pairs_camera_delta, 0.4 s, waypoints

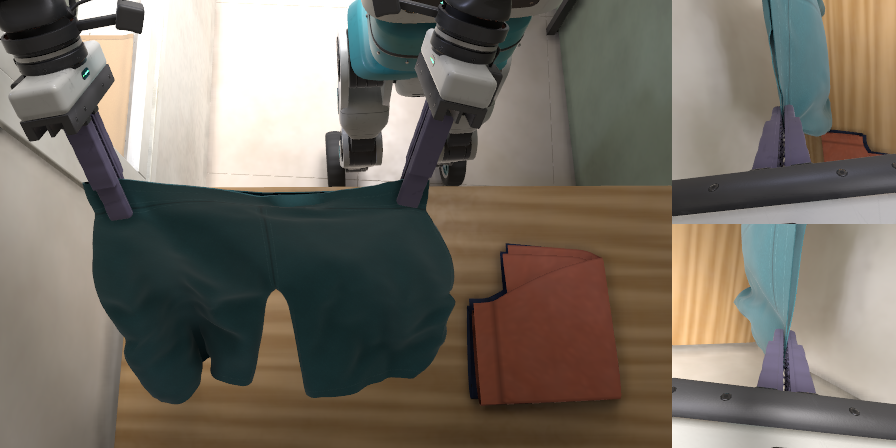R -243 -21 664, 16 80 58, 3 58 -81, 3. L 83 -36 668, -23 79 56, -3 -58 81, 3. Base. Camera 1193, 0 -25 -97

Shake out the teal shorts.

R: position x=+5 y=+86 z=-89 rotation rx=-17.4 ry=+0.5 rz=-0.1 grip=-3 | L: position x=+6 y=+87 z=-89 rotation rx=-17.7 ry=+0.7 rz=-0.2 grip=-1 | base forward=+0 left=+0 turn_left=+0.0
